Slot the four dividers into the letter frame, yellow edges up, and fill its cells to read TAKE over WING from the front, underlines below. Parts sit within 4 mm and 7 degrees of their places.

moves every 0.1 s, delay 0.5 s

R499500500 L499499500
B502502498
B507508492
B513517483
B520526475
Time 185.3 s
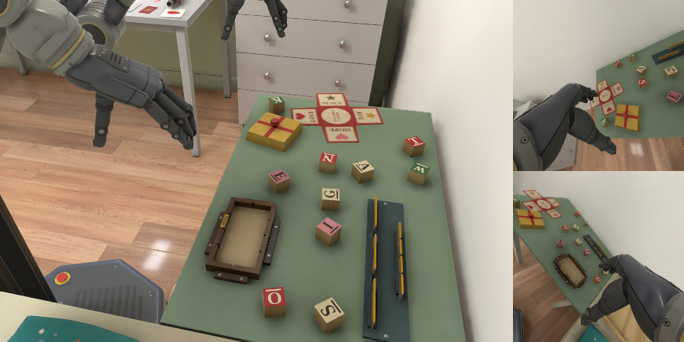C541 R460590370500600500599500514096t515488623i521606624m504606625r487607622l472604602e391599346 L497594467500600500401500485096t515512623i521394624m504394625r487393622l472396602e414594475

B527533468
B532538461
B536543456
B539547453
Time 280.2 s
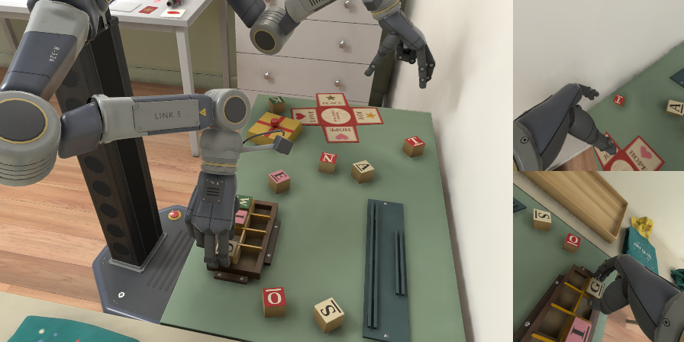C541 R485650371503600503479503402042t515518625i523576626m506575625r490540566l479539559e425580355 L575619458489599495404491525096t515512623i523394624m506394625r490460566l479461560e511610514

L516511500503481496500e516475496
L518507506503481495500e513476496
L518504510502483494500e511479496
L517501510502486494500e507483497
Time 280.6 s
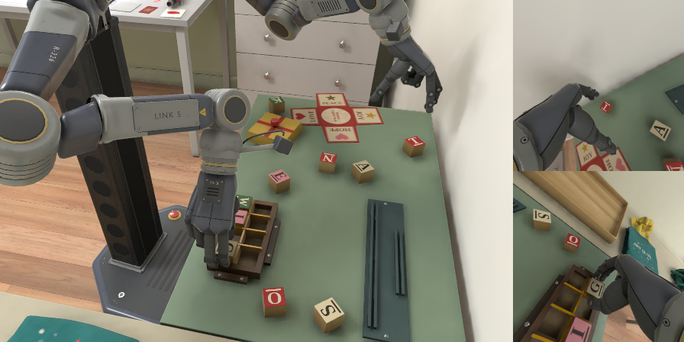C541 R485649371503600503479503402042t515518625i523576626m506575625r490540566l479539559e425580355 L576625446486599497401486507096t515512623i523394624m506394625r490460566l479461560e518602512

L514499510501489495500e505487497
L508498507500493496500e503492498
L503499504e502496499
hold
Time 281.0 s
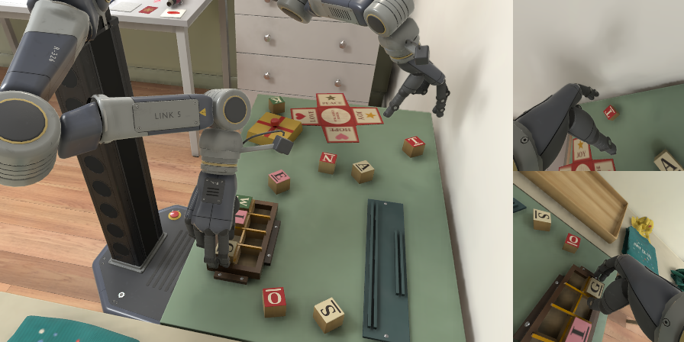C541 R485650371503600503479503402042t515518625i523576626m506575625r490540566l479539559e425580355 L584629446493600499403493478096t515512623i523394624m506394625r490460566l479461560e525591511

hold
hold
hold
R500494501 L499506502t500495501i500508501m500505500
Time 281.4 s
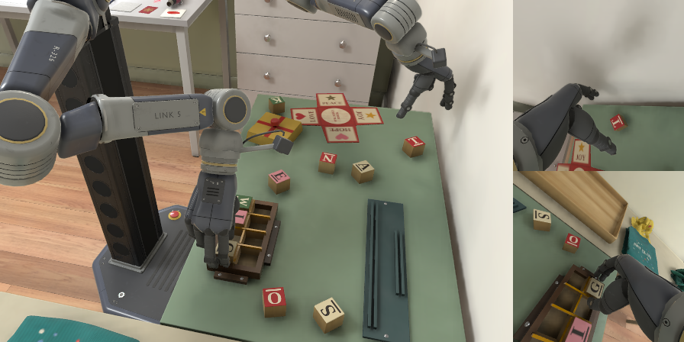C541 R485650371503600503479503402042t515518625i523576626m506575625r490540566l479539559e425580355 L590629449500600500407500464096t515512623i523394624m506394625r490460566l479461560e527585510

R500486501 L499514502t500488501i500515501m500512500
R499477501500499500500 L500523501i501514501m500512500
R499470501500498500500 L499528501t500487500i501511500m500512500
R499461500499497500500e504472493 L499525501t500487500i500511500m500512500
R499455499499497501500e507451489 L499517502t500486500i500511500m500512500
R497455493500496501500e500438492 L499508502t500488500i500509500m500512500
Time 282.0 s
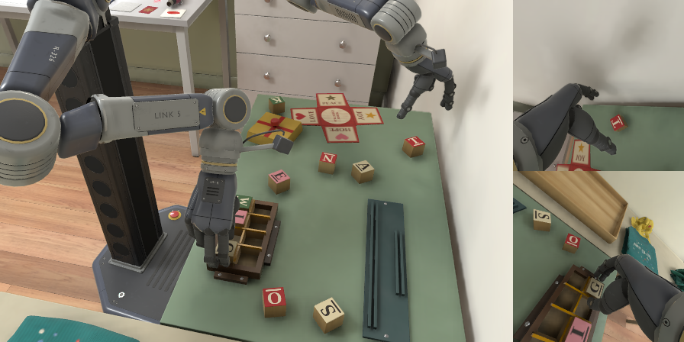C541 R485649371503600503479503402042t515518625i523576626m506575625r490540566l479539559e425580355 L590631449500600500407500464096t515511623i523397625m506395625r490460566l479461560e527585510

R493459484500496501500e484442497 Lt500496500m500505500
R487470472500496500500e468459503 L499499501t500497500i500503500m500505500
R484482463500496500500 Li500502500m500502500
R482491457499496501500 Lt500489499i499507499m500506499r500499498l500499498
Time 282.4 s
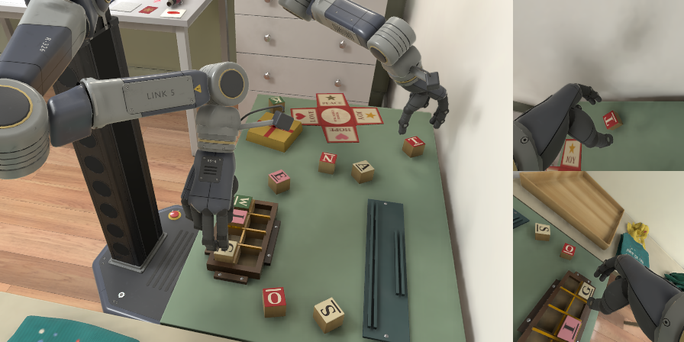C541 R484636370503600502481503402042t515518625i523576626m506575625r490540566l479539559e425573353 L590641449500600500407500464067t515495624i524414626m506411625r490460566l479461560e525590509

R482497455499496501500e462491510 L499500501501500500500t500498500i500501500m500501500r500499500l500499500
R482499456499496500500e464493511 Li500498500r500500501
R482499457499496500500e469496511 L500499501
R482500457499496500500e475497511
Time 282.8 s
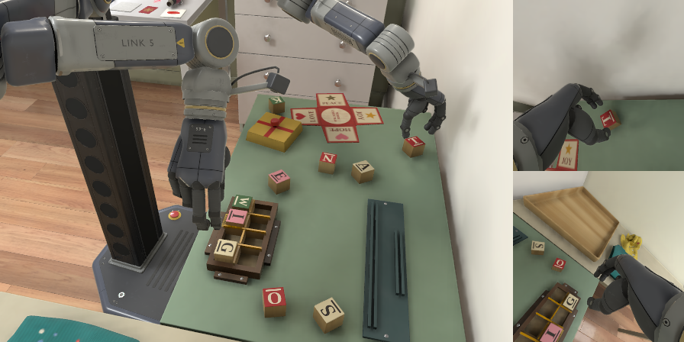C541 R482619363502600502487502401042t515518625i523576626m506575625r490540566l479539559e418550352 L590644450500600500407500464048t515485624i524423626m506421625r490460566l479461560e524590509

R483499458499496500500e479498510 Lt500501500
R485498464499496500500e484500508
R487498470498497500500e490501505
R490499479
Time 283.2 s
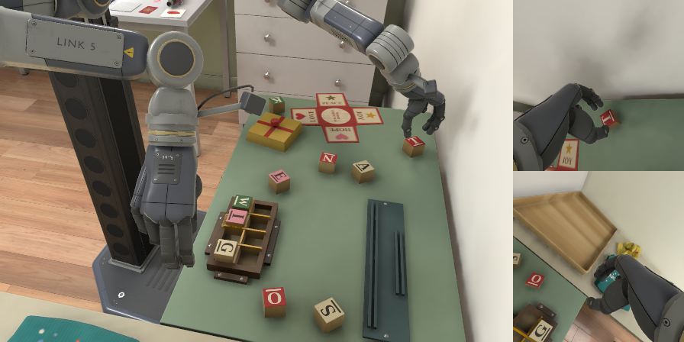C541 R474617343501600502493502400042t515518625i523576626m506575625r490540566l479539559e400545357 L590644449500600501407500464041t515481624i524426625m506424625r490460566l478461560e524590508

R494499487499499500500
R497500494
R499499499500500500500
hold
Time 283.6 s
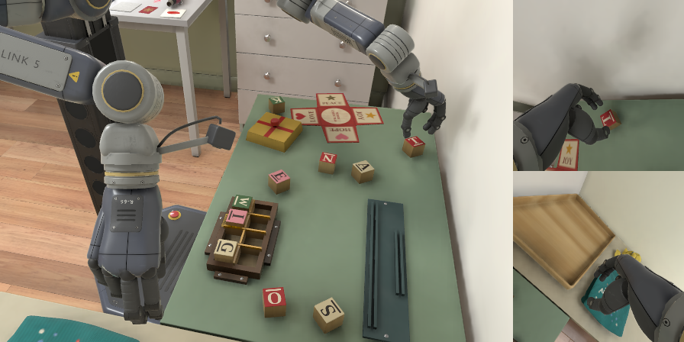C541 R466617325500600501500501400042t515518625i523576626m506575625r490540566l479539559e390544361 L590644449500600501407500464044t515482624i524424625m506424625r490460566l478460560e525590508

hold
R499499502
hold
L499503501
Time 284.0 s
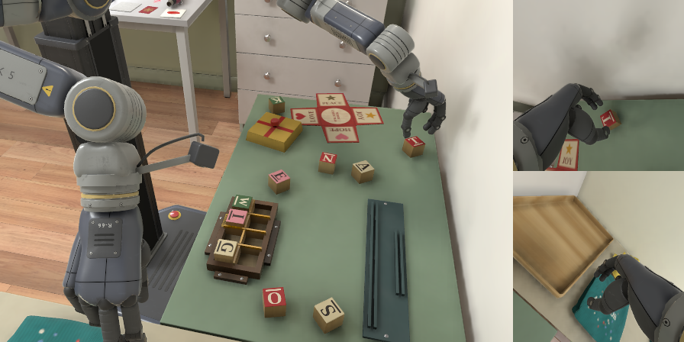C541 R463617318500600500502500400042t515518625i523576626m506575625r490540566l479539559e388545362 L590644449500600501407500464044t515482624i524423625m506424625r490460566l478460560e524590508

L498511502
L498516502
L499515501
L499510501
hold
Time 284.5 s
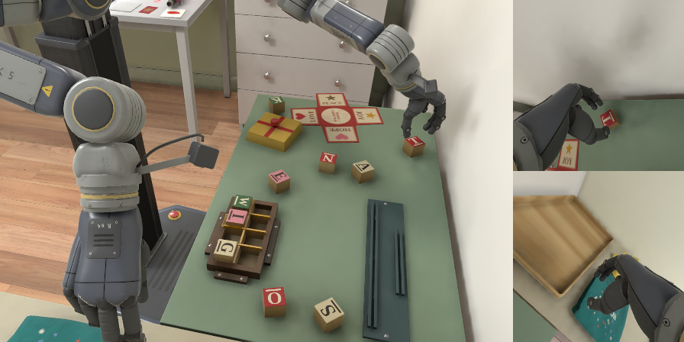C541 R463617318500600500501500400042t515518625i523576626m506575625r490540566l479539559e388545362 L590644449500600501407500464044t515482624i524423625m506424625r490460566l478460560e524590508

hold
Lt500496500i500504500m500504500
Lt500495500i500505500m500505500
Li500505500m500505500
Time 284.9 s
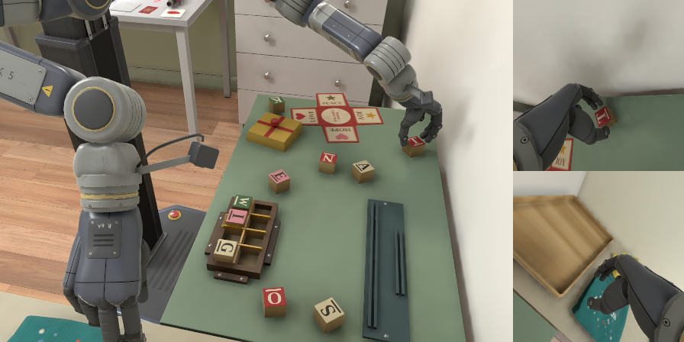C541 R463617318500600500501500400042t515518625i523576626m506575625r490540566l479539559e388545362 L589650449500600501407500464044t515482624i524423625m506424625r490460566l478460560e523592508

Lt500496500i500505500m500505500
Lt500496500i500505500m500505500
Li500505500m500505500
Lt500498500i500501500m500501500
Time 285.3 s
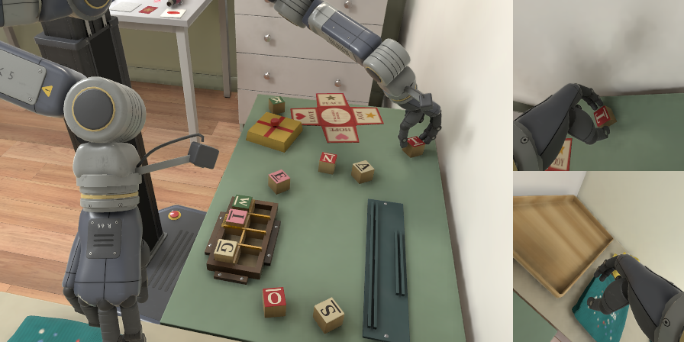C541 R463617318500600500501500400042t515518625i523576626m506575625r490540566l479539559e388545362 L589651450500600501407500464040t515481624i524425625m506426625r490460566l478460560e523592507

Lt500494499i500502499m500502499r500500498l501500498
L500499501499500500500r500500497
L500493501t501492498i499504499m500504498l501500497
L499485502t501493499m500504499r500500497
L498476501500503500500r500500497l500500498
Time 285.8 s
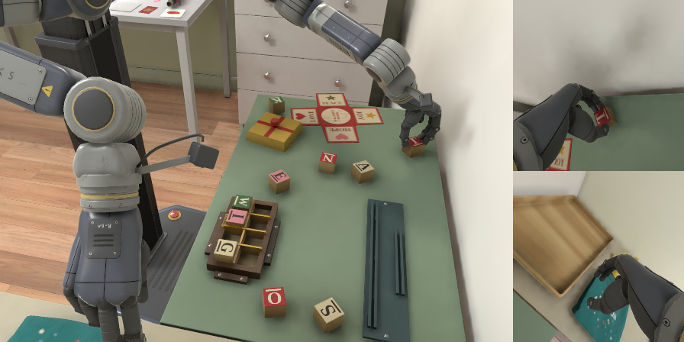C541 R463617318500600500501500400042t515518625i523576626m506575625r490540566l479539559e388545362 L589651450500600501407500464031t515478625i524432626m506432626r490460566l478460560e523592507

L496471500500507500500r500500497l500500498e507491510
L492470497500512500500
L486473494500516500500r499499498l500499498
L480479489500518500500
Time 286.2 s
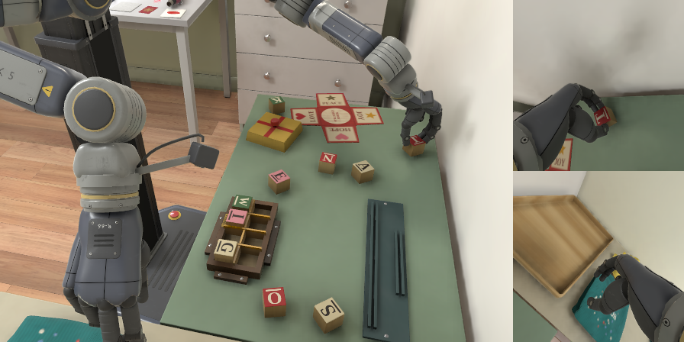C541 R463617318500600500501500400042t515518625i523576626m506575625r490540566l479539559e388545362 L589649449500600500407500464030t515477624i524431625m506432625r490460564l479460557e523592508

L475486486500519500500
L472492485500519500500
L472497484500518500500
L471499484500518501500e499503506
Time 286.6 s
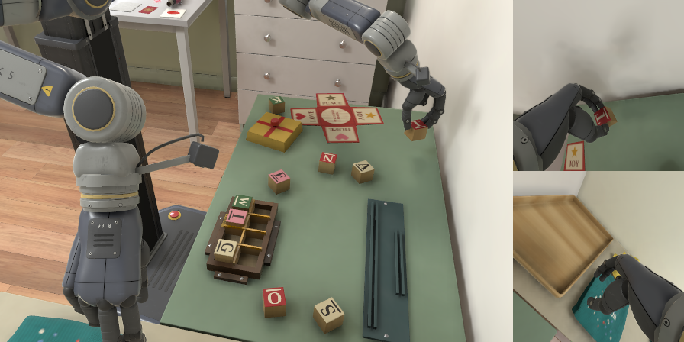C541 R463617318500600500501500400042t515518625i523576626m506575625r490540566l479539559e388544362 L587637448500600500403500477031t515477625i523432625m506432625r491460561l479460555e526590513

L471499484500519501500
L472499484499519500500
L471500485499518500500
L471500485500518500500
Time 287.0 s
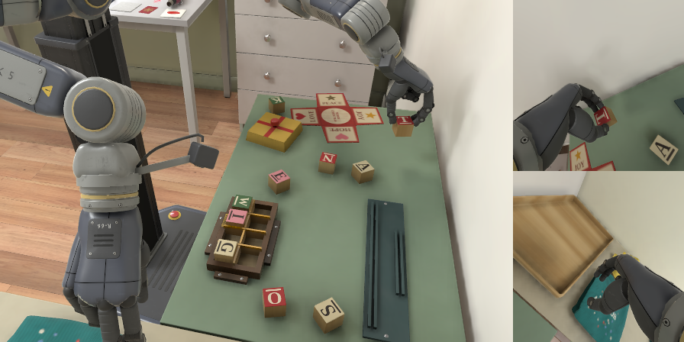C541 R463617318500600500501500400042t515518625i523576626m506575625r490540566l479539559e388545362 L575631441501600500400501509031t515477625i523432625m506432625r490459559l478459554e525592519

L472499484500518500500
L471499483500518500500e501499499
L471500484500519501500
L472499484500519501500
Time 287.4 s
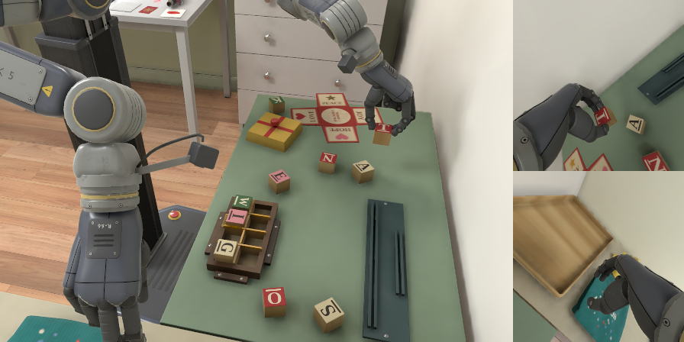C541 R463617318500600500501500400042t515518625i523576626m506575625r490540566l479539559e388545362 L564631434500600500406500534030t515477625i523432625m506432625r490459559l478459554e525593520

L471499484499518500500
L471499484499518500500
L471500484500519500500
L471499484500519500500e501496491
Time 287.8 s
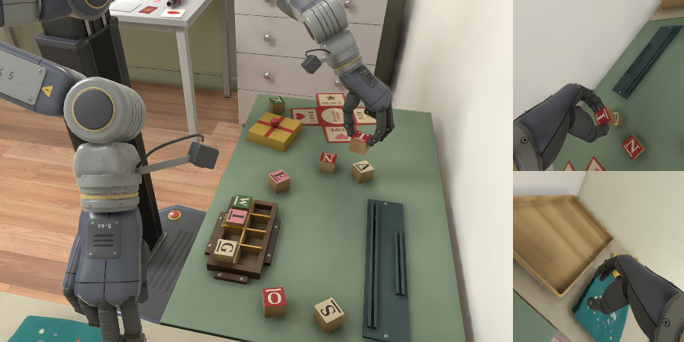C541 R463617318500600500501500400042t515518625i523576626m506575625r490540566l479539559e388545362 L551632427501600500419500559030t515477625i523432625m506432625r490459559l478459554e524594521

L471499485500518501500e502495491
L472499485499518501500e501496490
L472499484499518500500e500496489
L471499484500518500500
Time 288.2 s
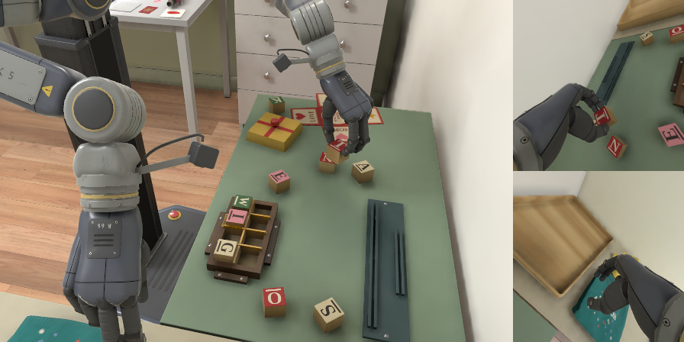C541 R463617318500600500501500400042t515518625i523576626m506575625r490540566l479539559e388545362 L538631419500600500439500579030t515477625i523432625m506432625r490459559l478459554e524595519

L471500484500518500500
L472500484499519500500t499493499i500503500r500499499
L472500484499519500500
L472502485500518500500
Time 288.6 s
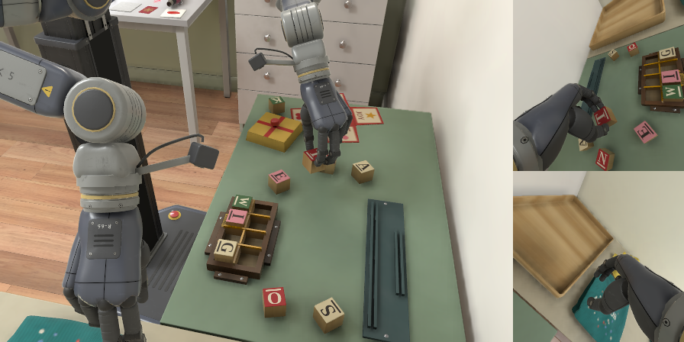C541 R463617318500600500501500400042t515518625i523576626m506575625r490540566l479539559e388545362 L526631412500600500463500593030t515477625i523432625m506432625r490459559l478459554e524593515

L473506486500518501500
L478511488500516501500
L484515492499513500500
L491515496499508500500
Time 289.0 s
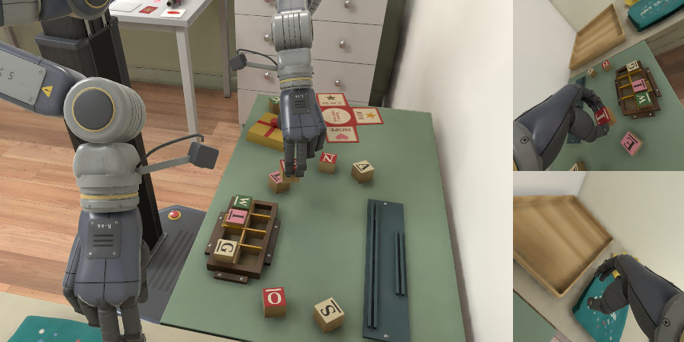C541 R463617318500600500501500400042t515518625i523576626m506575625r490540566l479539559e388544362 L513632405500600500491500600031t515477625i524431626m506432626r490459559l478459554e524592508

L496514500500503500500e498503497
L498508501t501493499
hold
hold
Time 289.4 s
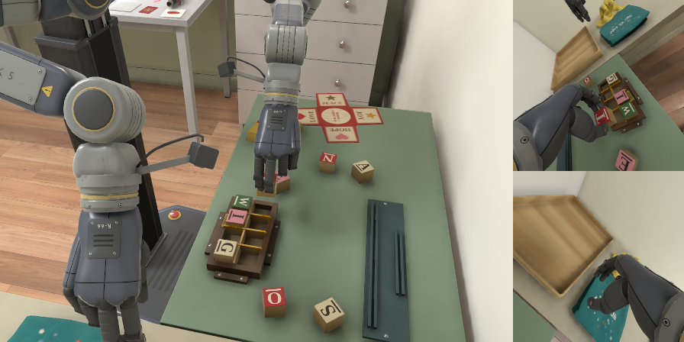C541 R463617318500600500501500400042t515518625i523576626m506575625r490540566l479539559e388544362 L502636398500600500517500599030t514477625i524432626m506432626r490459559l479459554e521591501

hold
hold
L500506501
L501511500501499501500
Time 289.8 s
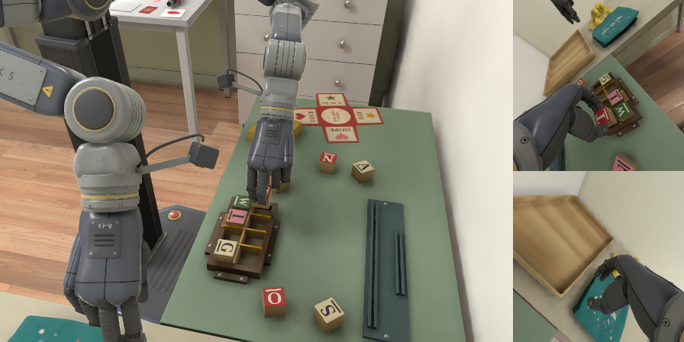C541 R463617318500600500501500400042t515518625i523576626m506575625r490540566l479539559e388545362 L501641398500600500522500598030t515477625i524432626m506432626r490459559l479459554e520593499

L500510500
L499506500
L497504499
L496502499
L497502500
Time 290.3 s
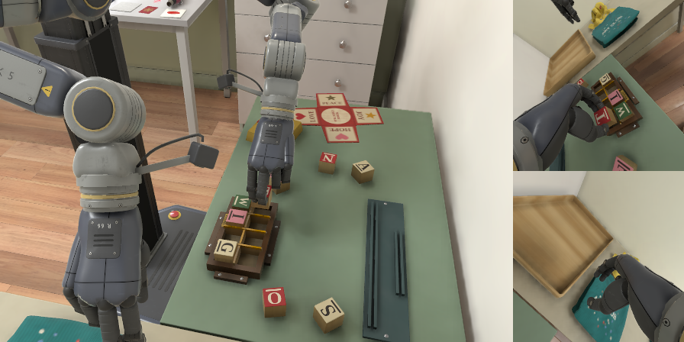C541 R463617318500600500501500400042t515518625i523576626m506575625r490540566l479539559e388545362 L501642397500600500522500598030t515477625i524432626m506432626r490459559l479459554e520593499

L498504501
L499506502t502493499
L501506502
L501505502
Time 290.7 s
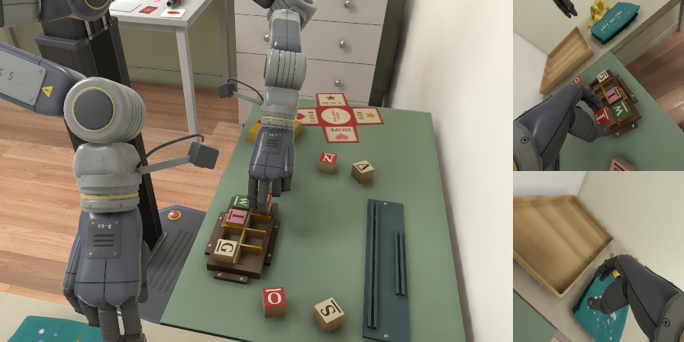C541 R463617318500600500501500400042t515518625i523576626m506575625r490540566l479539559e388545362 L501645397499600501521499598030t515477625i524432626m506432626r490459559l479459554e518595499

L500505501t501494499m500503499
Lt500498500i500501500m500501500
Lt499501500i500499500m500499500
Lt499502500i500498500m500497500
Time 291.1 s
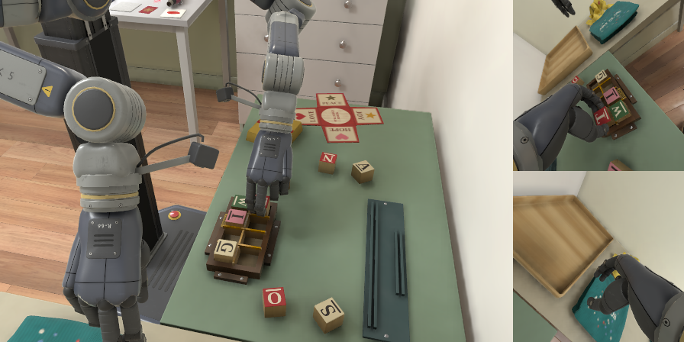C541 R463617318500600500501500400042t515518625i523576626m506575625r490540566l479539559e388545362 L500647397499600501521499598031t515477625i524432626m506432626r490459559l479459554e518595498

Lt499503500i500496500m500496500
Lt500504500i500495500m500495500
Li500494500m500495500r500500502l500501502
Li500497500l500502503
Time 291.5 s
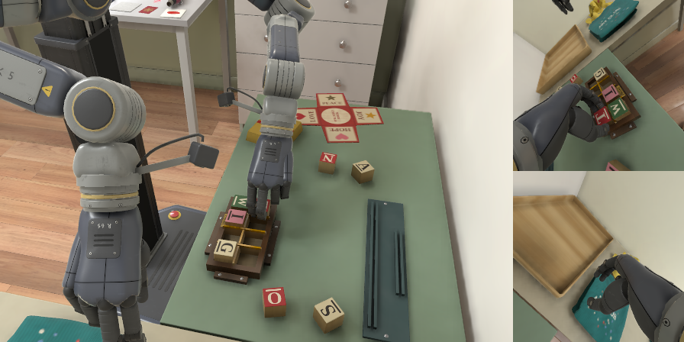C541 R463617318500600500501500400042t515518625i523576626m506575625r490540566l479539559e388545362 L500649397499600501521499598031t516478625i524431626m506432625r490459559l479459554e517596499

Lt500500499
Lr500500502l501501503
hold
Li500500499r500500502
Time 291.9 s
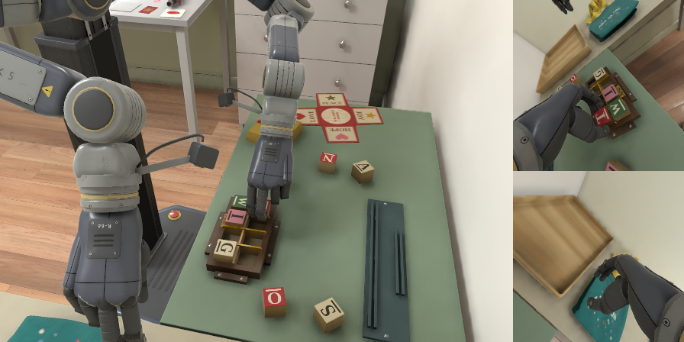C541 R463617318500600500501500400042t515518625i523576626m506575625r490540566l479539559e388545362 L500649397499600501521499598040t515481625i524427626m506427625r490459559l478459554e517596498

Lr500500502l500500501
Lr500500502l500500501
Lr500500502
hold
L499494501r500501501
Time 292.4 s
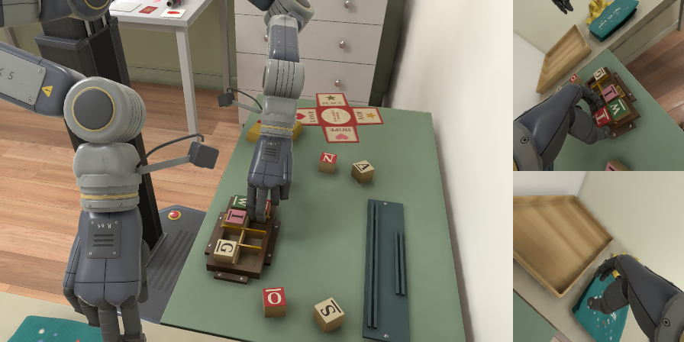C541 R463617318500600500501500400042t515518625i523576626m506575625r490540566l479539559e388545362 L500649397499600501521499598042t515482624i524425626m506425625r490459563l479461558e517596499

L500487502t500501500i500499500m500499500r500501501
L504478506500501500500e508489503
L509474511
L518478521500502500500
L527486531499503500500
L532493536
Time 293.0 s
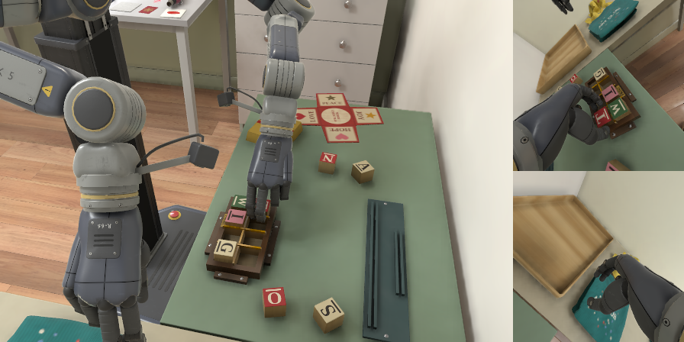C541 R463617318500600500501500400042t515518625i523576626m506575625r490540566l479539559e388545362 L500648397499600501521499598043t515482624i524424625m506424625r490459565l479461559e518596499

L533497537500502500500e506501532
L533499537500503500500e505500530
L533500536500503500500e502501529
L533501536500503500500e500502526
